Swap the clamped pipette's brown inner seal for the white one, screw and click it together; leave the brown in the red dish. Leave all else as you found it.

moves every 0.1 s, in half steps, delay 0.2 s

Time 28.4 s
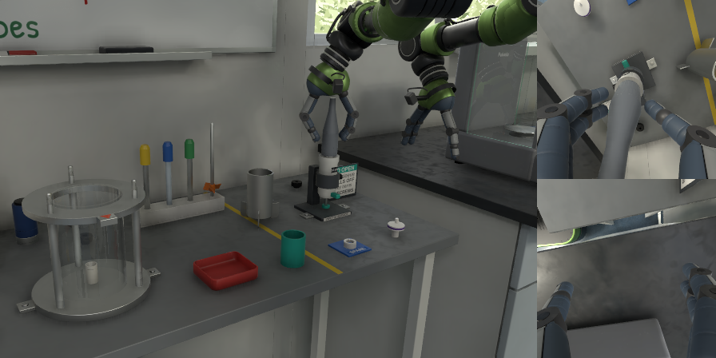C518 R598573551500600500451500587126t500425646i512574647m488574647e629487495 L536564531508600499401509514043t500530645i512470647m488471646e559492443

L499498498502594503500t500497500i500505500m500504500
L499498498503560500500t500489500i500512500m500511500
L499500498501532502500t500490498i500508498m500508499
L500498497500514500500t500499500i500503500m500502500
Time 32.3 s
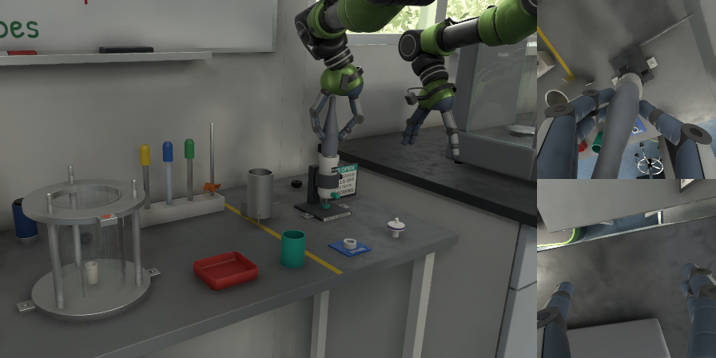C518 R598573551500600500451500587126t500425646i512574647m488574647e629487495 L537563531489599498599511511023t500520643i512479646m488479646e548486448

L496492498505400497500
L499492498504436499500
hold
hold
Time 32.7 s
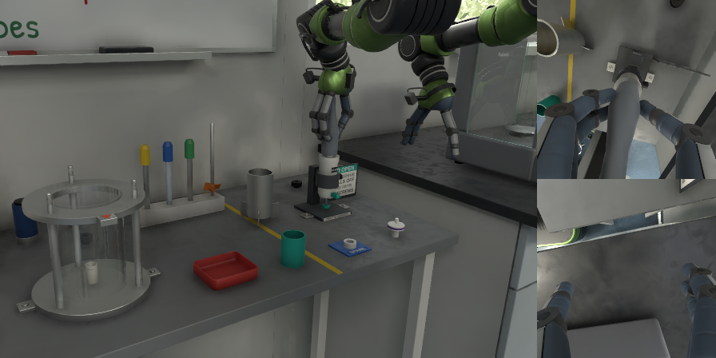C518 R598573551500600500451500587126t500425646i512574647m488574647e629487495 L537563531496600494567507574024t500521643i512480646m488480646e550495438

hold
hold
L498492497502502499500t500470485i500527488m500526488
L498492497502508499500t500489496i500510497m500509497
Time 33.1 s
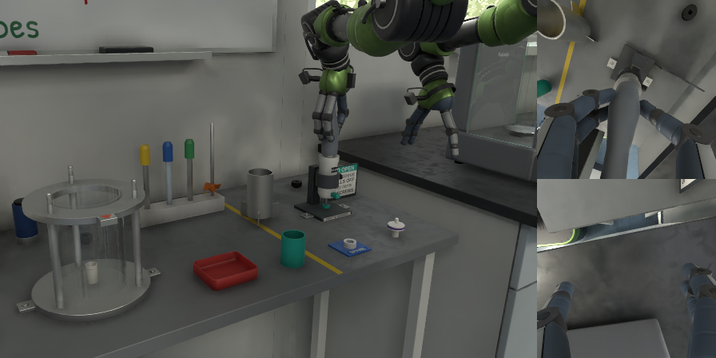C518 R597573551500600500451500587126t500425646i512574647m488574647e629487495 L536563531497600494555507583023t500521643i512480646m488480646e551496436

L499492496502530499500t500501500i500499500m500499500
L499492496501558502500t500502500i500498500m500498500
L500494497500592503500t500502500i500497500m500497500
L502498496498618504500t500502500i500496500m500496500
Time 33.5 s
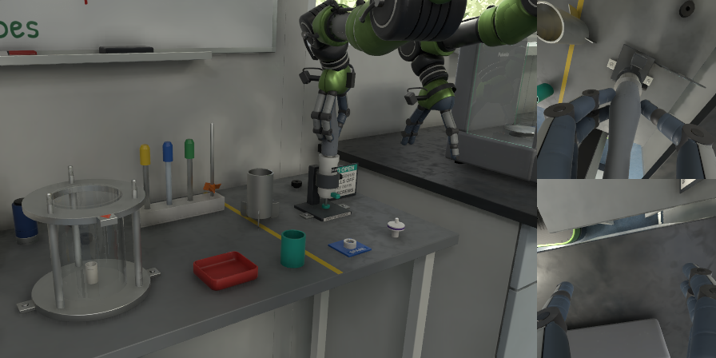C518 R598573551500600500451500587126t500425646i512574647m488574647e629487495 L536563531496600495566507575028t500524644i512478646m488478646e551495438

L504500495497636507500t500505500i500494500m500494500
L504498495497644510500t500506501i500494500
L504498495499646513500m500496500
L504496492501646512500t500502501
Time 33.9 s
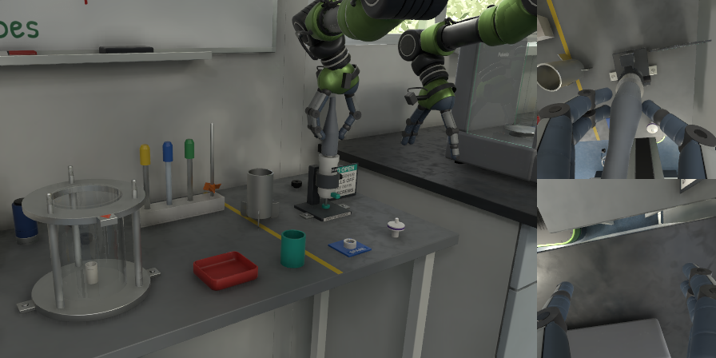C518 R598573551500600500451500587126t500425646i512574647m488574647e629487495 L536563531489599499598511514038t500529644i512473646m488473646e548487447

L503496490503646508500m500499501
L501496492503646505500
L501496492501646502500
L500496493501644502500
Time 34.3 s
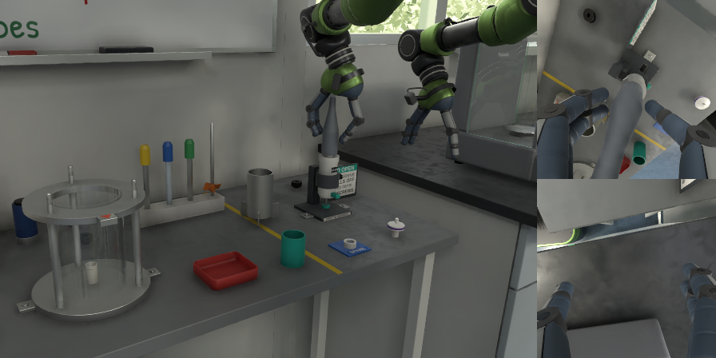C518 R598573551500600500451500587126t500425646i512574647m488574647e629487495 L536563531486599510582517445043t500531645i512471646m488471646e549481453

L497496492498644501500
L498498494498646501500
L498496494498646501500
L498496494497646502500
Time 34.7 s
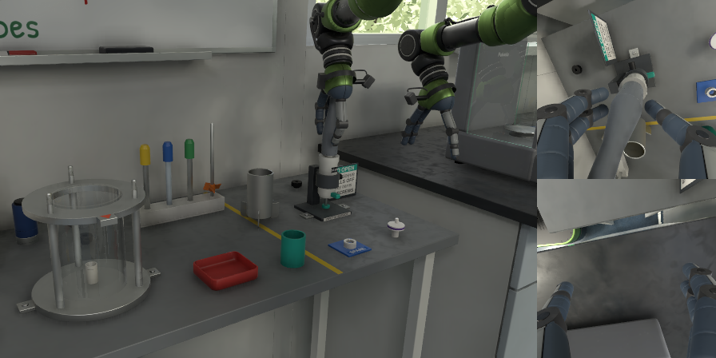C518 R598573551500600500451500587126t500425646i512574647m488574647e629487495 L536563531499598518506518402043t500531645i512471646m488471647e551476457

L498496494495646503500
L498496497493646507500
L499498498492646510500
L500498500493646515500
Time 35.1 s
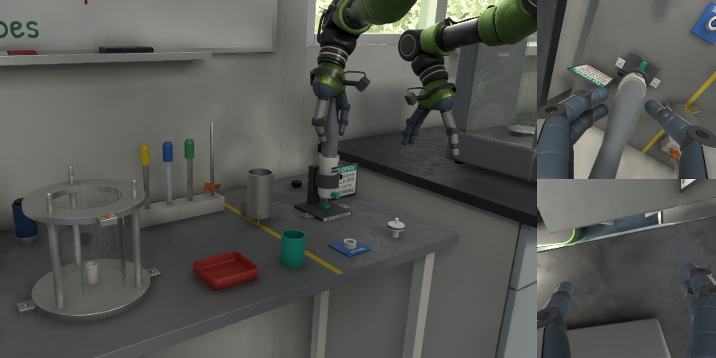C518 R598573551500600500451500587126t500425646i512574647m488574647e629487495 L536563531511599512431516429043t500531645i512471646m488471647e555481454

L502498499496646515500
L500498497499646513500
L500498497501646509500
L499498496502642506500
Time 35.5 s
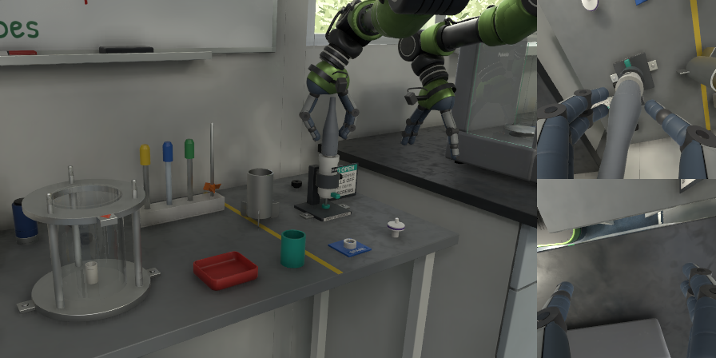C518 R598573551500600500451500587126t500425646i512574647m488574647e629487495 L536563531510600501401510493043t500531645i512471646m488471647e558487449

L498498497502620503500
L499498498502594503500t500496500i500504500m500505500
L499498498501560502500t500488500i500511500m500511500
L500498497501532502500t500489498i500508499m500509498
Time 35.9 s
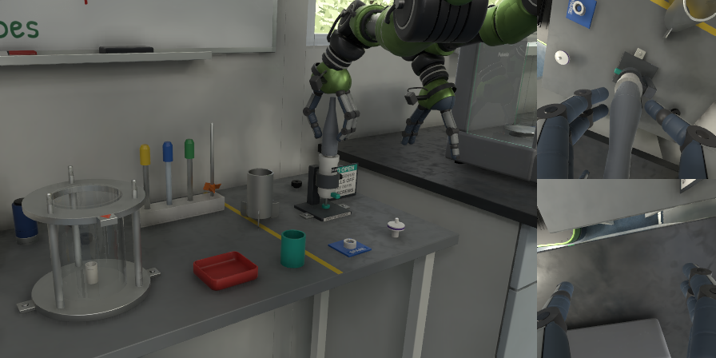C518 R598573551500600500451500587126t500425646i512574647m488574647e629487495 L536563531505600495427507568041t500530645i512471646m488472647e558497436

Lt500498500i500501500m500503499
L500498497502504499500t500499500i500501500m500502499
Lt500481493i500515496m500516495
Lt500465482i500528489m500529489
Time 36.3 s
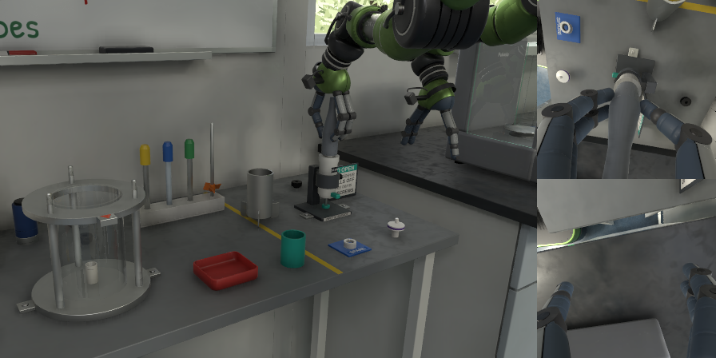C518 R598573551500600500451500587126t500425646i512574647m488574647e629487495 L536563531503600495437506578029t500524645i512477646m488477646e558498435

Lt500463478i500529487m500531486
Lt500464479
L500496497500484500500t500465480i500529487
L499496496500458500500
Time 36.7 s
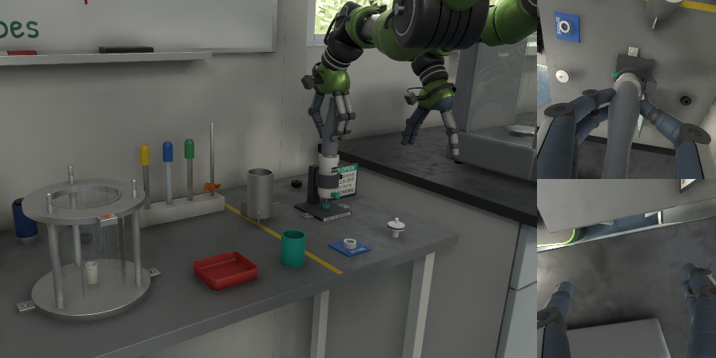C518 R598573551500600500451500587126t500425646i512574647m488574647e629487495 L536563531504600495437506578024t500520644i512479646m488479646e558498435

L501496494500424500500
L501496494500392500500t500464479i500530486m500532485
L501496494499370498500t500461475i500533484m500535483
L501496494499358496500
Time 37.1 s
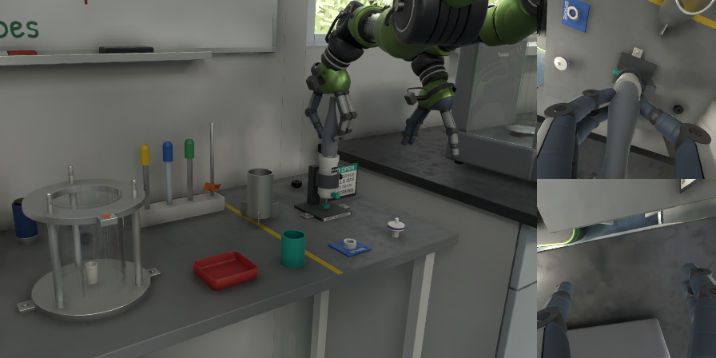C518 R598573551500600500451500587126t500425646i512574647m488574647e629487495 L536563531506600496420507559024t500520644i512480646m488480646e558497436

L500496493500354493500
L500496493500354490500
L501496494502354489500
L503494493505354489500
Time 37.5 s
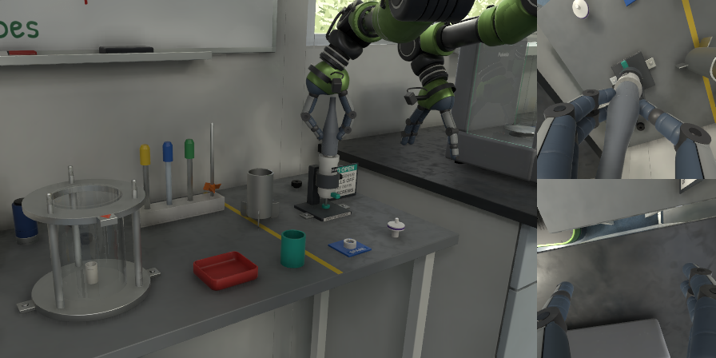C518 R597573551500600500451500587126t500425646i512574647m488574647e629487495 L535563531510599502402510485023t500520643i512479646m488479646e558490446

L504494495506352491500
L505494497505352494500t500462477i500534482m500536482
L505494497503352498500
L506494498502352499500
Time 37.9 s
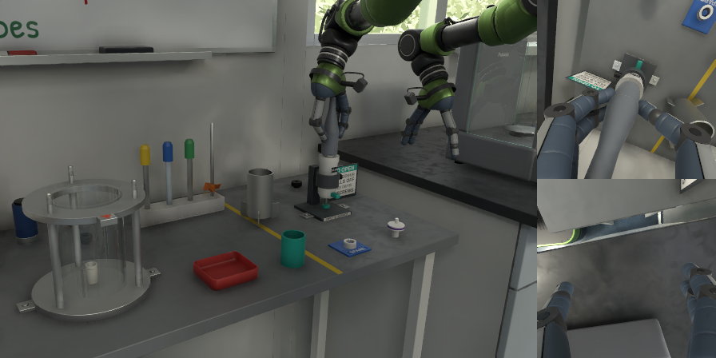C518 R597573551500600500451500587126t500425646i512574647m488574647e629487495 L536563530509599514445516418023t500519643i512479646m488479647e555481454

L506494501502352499500
L504494502503354498500
L504494502503354498500
L502494503500352497500
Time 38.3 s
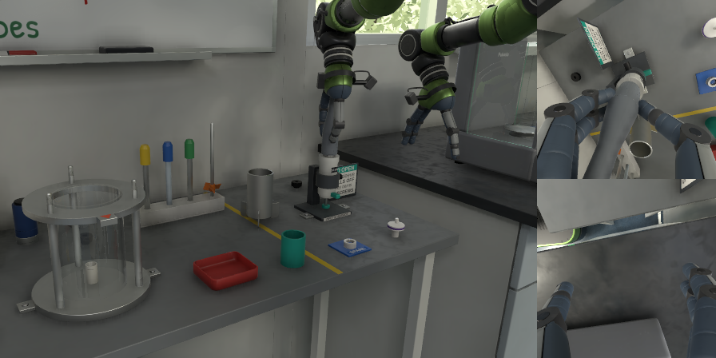C518 R598573551500600500451500587126t500425646i512574647m488574647e629487495 L536563530495599516523517404023t500519643i512479646m488479647e552476458

L501494504499352496500
L498494504499352491500t500463478i500535481m500537481
L498494504501352487500
L495494503502352486500
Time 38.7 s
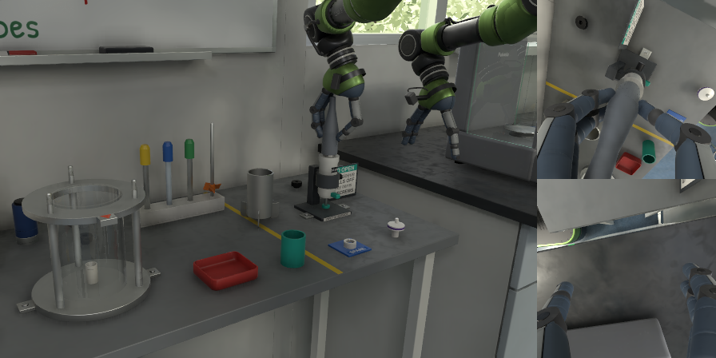C518 R598573551500600500451500587126t500425646i512574647m488574647e629487495 L537563531486599507586516451023t500519643i512479646m488479647e549479455

L496494501504352488500
L494494499505352489500
L496494498507364493500
L496494498507386495500
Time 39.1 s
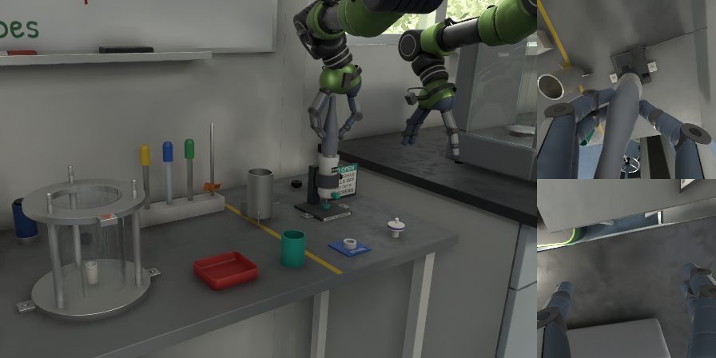C518 R598573551500600500451500587126t500425646i512574647m488574647e629487495 L537563531492600495591510540023t500520643i512480646m488480646e549490444

L498494497505418497500
L499494498504452499500
hold
hold
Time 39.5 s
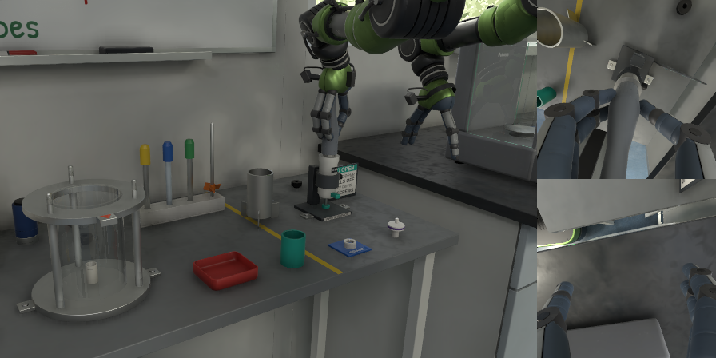C518 R598573551500600500451500587126t500425646i512574647m488574647e629487495 L536562531496600494560507580023t500520644i512480646m488480646e551495437

hold
L499494496502500499500
hold
hold
L499494496502502499500t500469485i500526489m500527488
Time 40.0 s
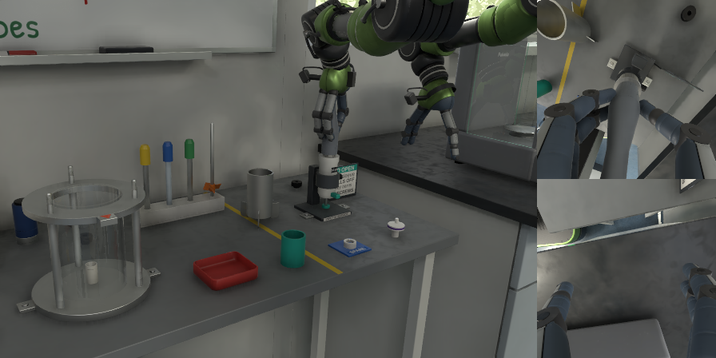C518 R598573551500600500451500587126t500425646i512574647m488574647e629487495 L536562531497600494555507583023t500520644i512480646m488480646e551496436

L499494496502508499500t500489496i500509497m500510497
L499494496500530500500t500501500i500499500m500499500
L500496497501556502500t500502500i500498500m500498500
L502496496500592503500t500502500i500497500m500497500
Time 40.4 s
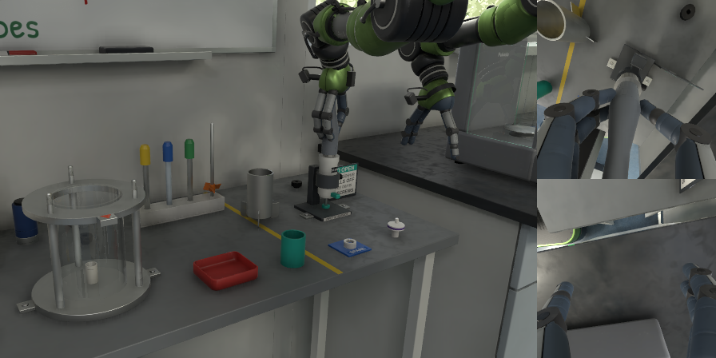C518 R598573551500600500451500587126t500425646i512574647m488574647e629487495 L536562531497600495557506582025t500522644i512480646m488480646e551496436

L502498496498618504500t500502500i500496500m500496500
L502496496496636508500t500506500i500494500m500492500
L504498495497642510500t500507500
L505496494501646512500t500505501i500496501m500496500
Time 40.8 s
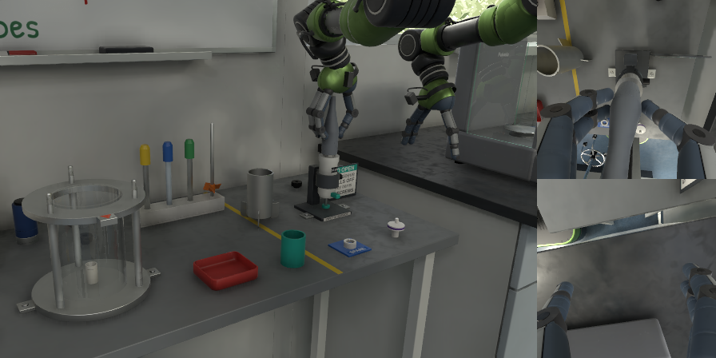C518 R598573551500600500451500587126t500425646i512574647m488574647e629487495 L536562531491600497594509534034t500527645i512475646m488475647e548489444

L504496492502646510500t500501501
L503496490503646508500
L501496492502646506500
L500498493501646504500
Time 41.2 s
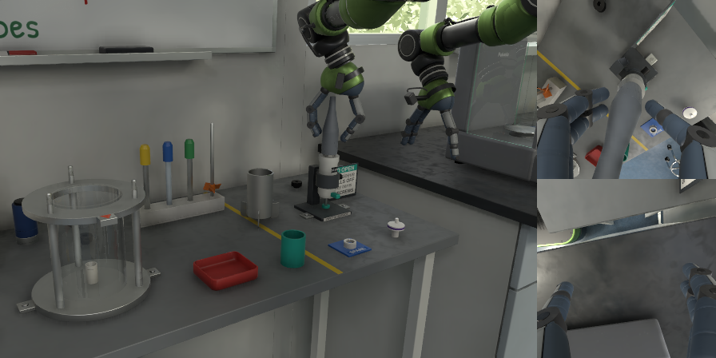C518 R598573551500600500451500587126t500425646i512574647m488574647e629487495 L536562531486599508587516454043t500531646i512471647m488471647e549481453

L498498494501646502500
L497498492500646500500
L498496494498646501500
L498496494498646501500
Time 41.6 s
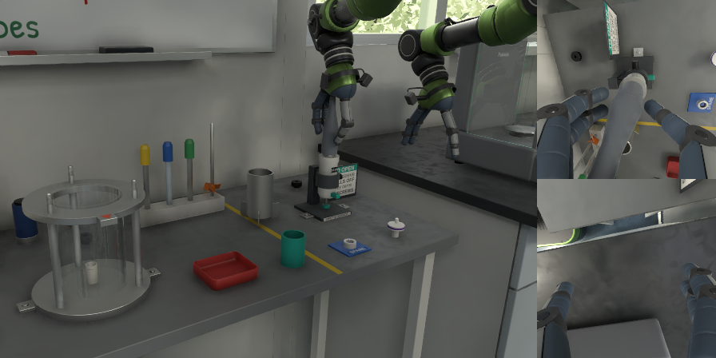C518 R598573551500600500451500587126t500425646i512574647m488574647e629487495 L536562531494598517535518408042t500530646i512471647m488471647e550477456

L498496494497646502500
L498496494493646505500
L499496496493646507500
L499498498492644510500
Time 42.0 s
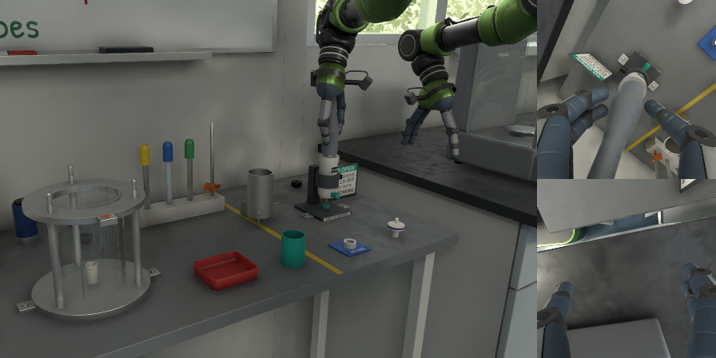C518 R598573551500600500451500587126t500425646i512574647m488574647e629487495 L536562531509598515447517417042t500530646i512471647m488471647e554480455

L500498500492644513500
L502498499496646515500
L500498497499646513500
L499498496501646509500
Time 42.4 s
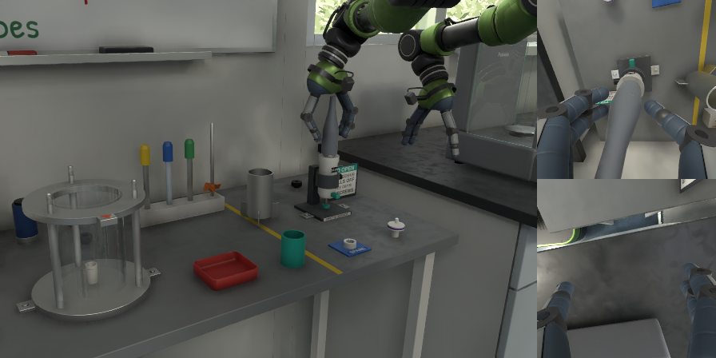C518 R598573551500600500451500587126t500425646i512574647m488574647e629487495 L536562531510599502402511482042t500530646i512471647m488471647e558487449

L499496496502642506500
L498498497502620503500
L499498498502594503500t500496500i500505500m500504500
L497498500503560500500t500489500i500511500m500511500
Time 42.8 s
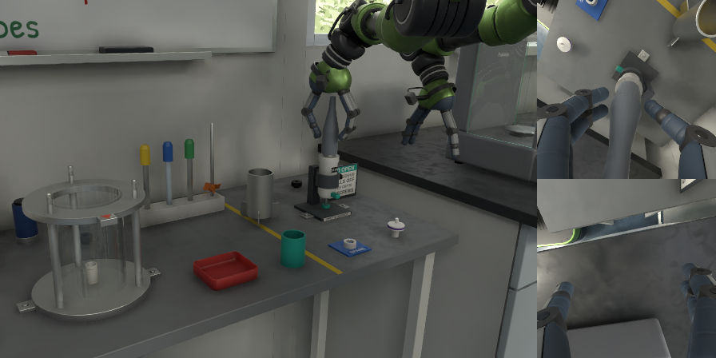C518 R598573551500600500451500587126t500425646i512574647m488574647e629487495 L536562531506600495419507558042t500530646i512471647m488471647e559496438

L499500498503532500500t500488497i500509498m500509498
L500498497t500498500i500503500m500502500
L500498497500504500500t500493498i500507498m500506498
Lt500476490i500520493m500520493
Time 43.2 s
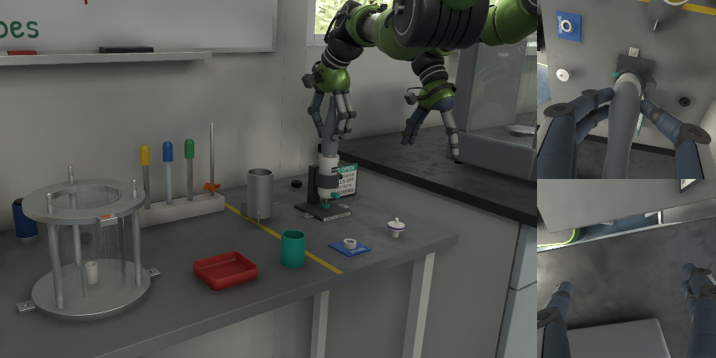C518 R598573551500600500451500587126t500425646i512574647m488574647e629487495 L536562531504600495437506577029t500523645i512478647m488477646e558498434

L500498497t500462478i500532485m500532486
Lt500465481i500528487m500528488
Lt500470485i500525490m500524490
L502496496500486500500
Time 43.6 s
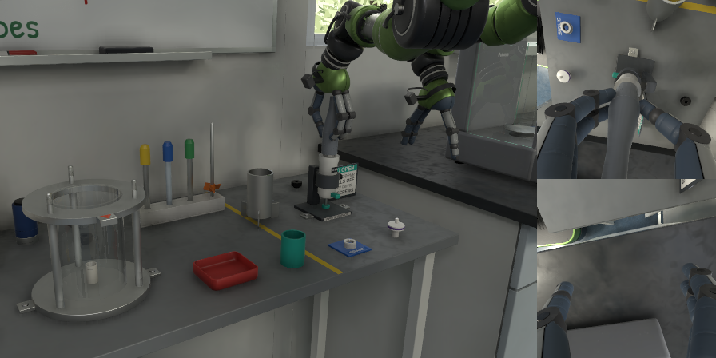C518 R598573551500600500451500587126t500425646i512574647m488574647e629487495 L536562531504600495437506578024t500521644i512480646m488479646e558498435

L502496496500458500500m500525490
L501496494500424500500t500469484i500527489m500526489
L501496494500392500500t500465480i500530486m500529487
L501496494499370498500t500462477i500533484m500532485
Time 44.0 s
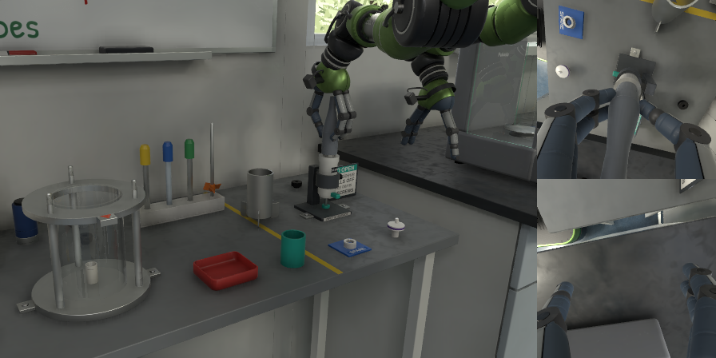C518 R597573551500600500451500587126t500425646i512574647m488574647e629487495 L536562531505600495428507569024t500521644i512480646m488479646e558498435

L501496494499358496500t500460475i500534483m500534484
L501494494500354493500t500461475
L501494494501352492500
L501494494503352490500
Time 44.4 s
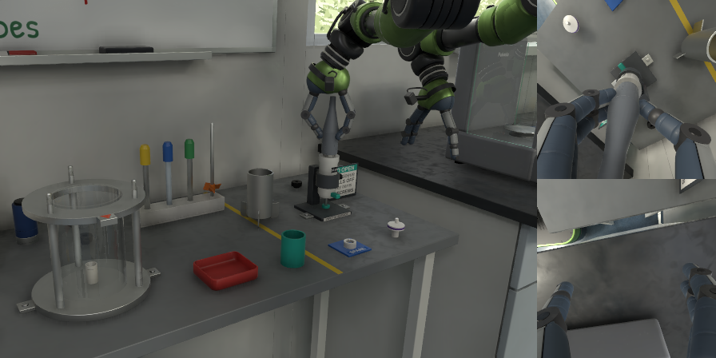C518 R597573551500600500451500587126t500425646i512574647m488574647e629487495 L536562531509600500401509506023t500520644i512480646m488479646e559492443

L503494493505352489500
L504494495506352491500
L505494497505352494500t500462477i500535482m500535482
L505494497503352498500
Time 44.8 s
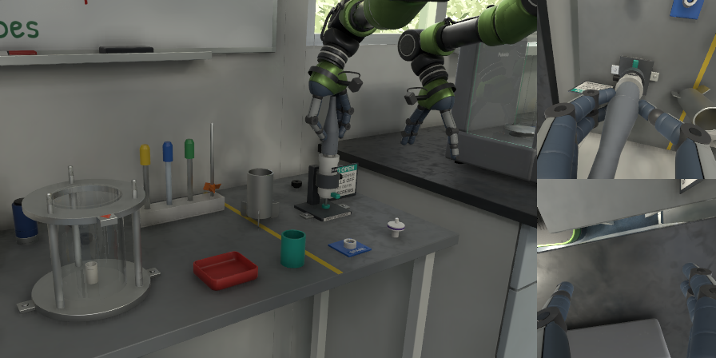C518 R597573551500600500451500587126t500425646i512574647m488574647e629487495 L536563530510599511429515431023t500519643i512479646m488478646e556483453

L504492499502352499500
L504492499502352499500
L504492502502352499500
L501492502502352499500
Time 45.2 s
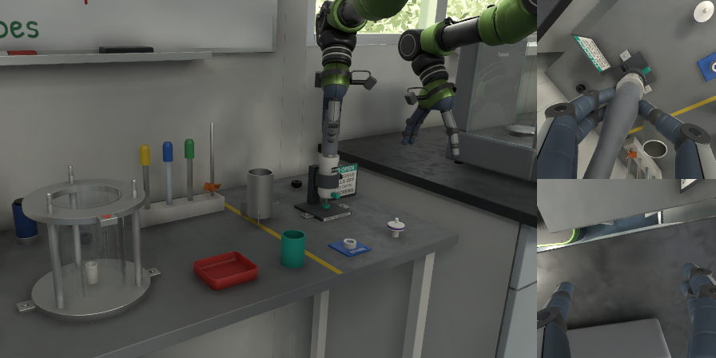C518 R598573551500600500451500587126t500425646i512574647m488574647e629487495 L537562530497599517513517402023t500519643i512479647m488478646e552476457

L501492502500352497500
L500492503499352496500
L498492504499352491500t500463478i500536481m500536482
L497492502499352488500
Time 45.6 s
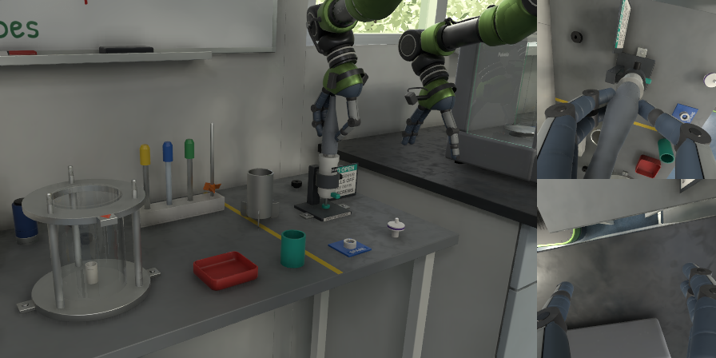C518 R598573551500600500451500587126t500425646i512574647m488574647e629487495 L537562531486599508581516443023t500519643i512479647m488478646e549479455

L496492501501352487500
L494492499504352488500
L493492497505352489500
L495492496507364493500
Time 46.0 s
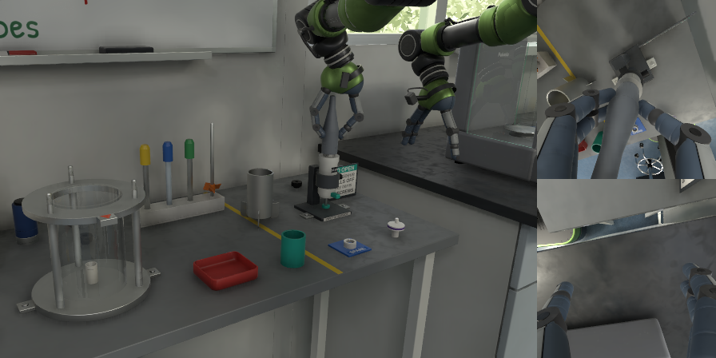C518 R598573551500600500451500587126t500425646i512574647m488574647e629487495 L537562531489599498599511511023t500520643i512479646m488478646e548484449

L499494496507386495500
L502496499505420497500
L503498500502454499500
hold
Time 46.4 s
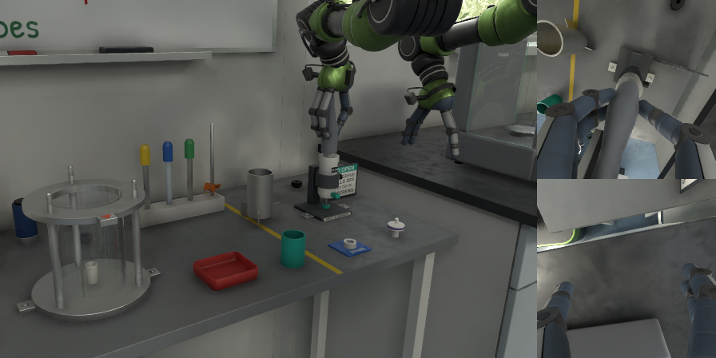C518 R597573551500600500451500587126t500425646i512574647m488574647e629487495 L536561531496600495566507575023t500520643i512479646m488478646e550494438

hold
hold
hold
hold
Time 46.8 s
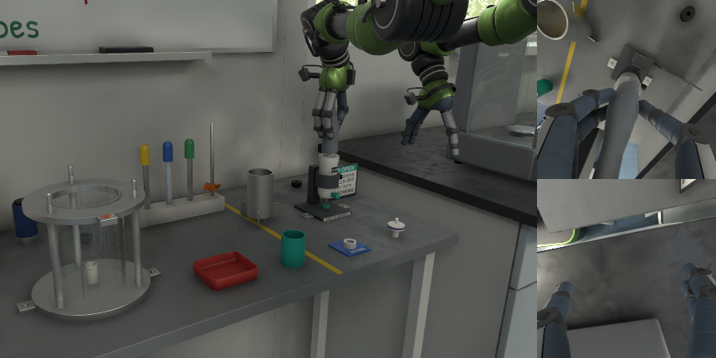C518 R598573551500600500451500587126t500425646i512574647m488574647e629487495 L536561531497600494555506583023t500520643i512479646m488478646e551496436

hold
hold
L500500497
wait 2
Lt500463479m500536481
hold
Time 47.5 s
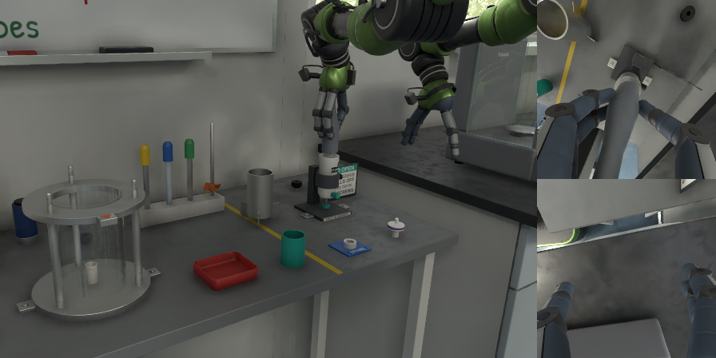C518 R598573551500600500451500587126t500425646i512574647m488574647e629487495 L536562531497600494555506583023t500520643i512479646m488479646e551496436

hold
L500478497
L500458497
L499430496
L496416491
L484416470500496500500
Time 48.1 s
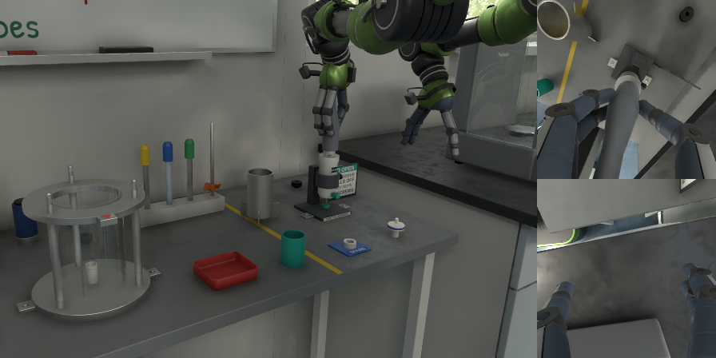C518 R598573551500600500451500587126t500425646i512574647m488574647e629487495 L536559531497600495555506583023t500520643i512479646m488479646e551497436

L467430443498494501500
L451454412497490502500
L438476394497486502500
L433494384496484501500
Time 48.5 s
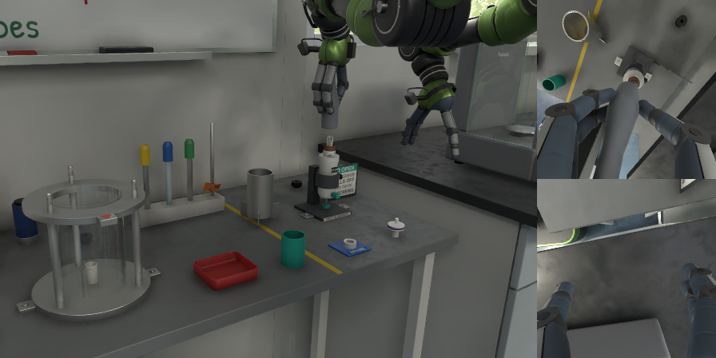C518 R598573551500600500451500587126t500425646i512574647m488574647e629487495 L533545526496600495554506584023t500520643i512479646m488479646e551500430

L432508382494484502500
L434526385494484502500
L440546393495484503500
L452566414497488502500
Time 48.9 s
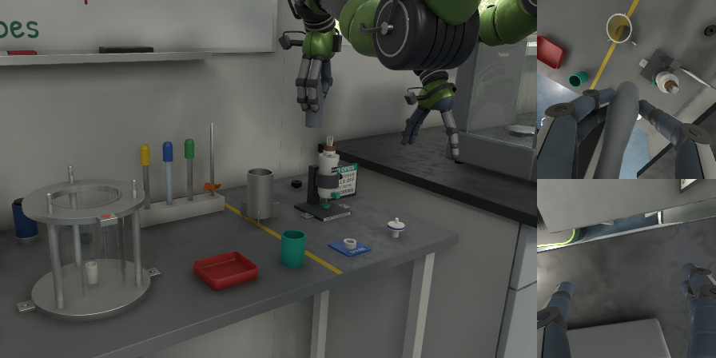C518 R598573551500600500451500587126t500425646i512574647m488574647e629487495 L524544510496600493547508588023t500520643i512479646m488479646e550505420

L464578435497492502500
L477588457
L485594472
L491596484
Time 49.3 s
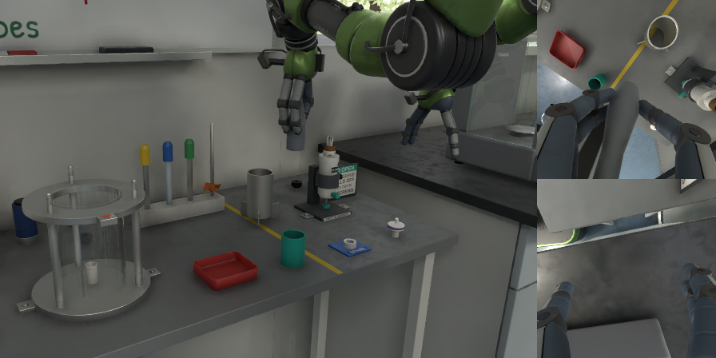C518 R598573551500600500451500587126t500425646i512574647m488574647e629487496 L515553495496599491540510591023t500520643i512479646m488479646e551509409

L497598492
L501598494t500464480i500536480m500536480
L502598496
R502498496 L500598497
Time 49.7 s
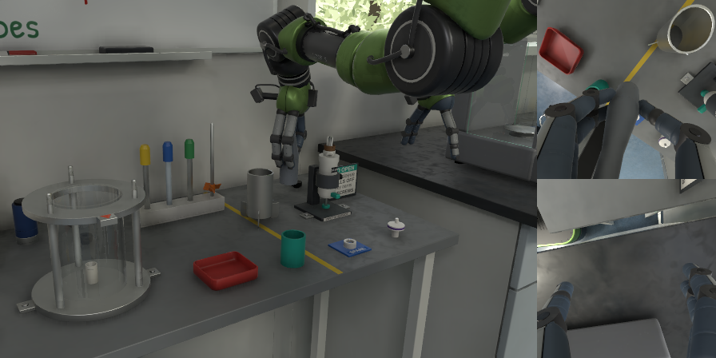C518 R597573551500600500451500587126t500425646i512574647m488574647e629487496 L513571492496599489540511591023t500520643i512479646m488479646e552510407

L502596499
L502586499
L502574499
L500554497
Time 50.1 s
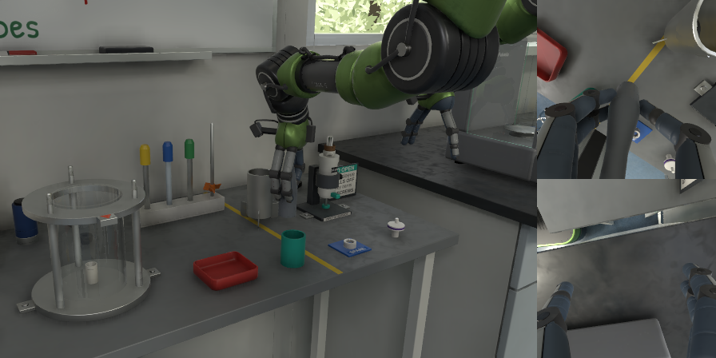C518 R598573551500600500451500587126t500425646i512574647m488574647e629487495 L513586491496599489540512591023t500520644i512480646m488479646e551509408

L502536499
L502520499
L502512499
L500508497
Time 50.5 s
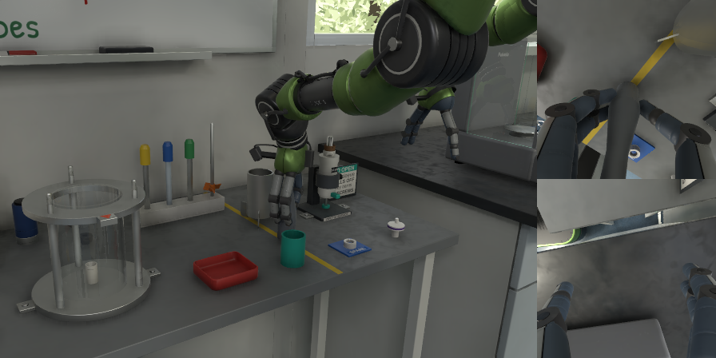C518 R597573551500600500451500587126t500425646i512574647m488574647e629487495 L513596492496599489540511591023t500521644i512480646m488479646e549508411

hold
hold
hold
Lt500470486i500527487m500527487
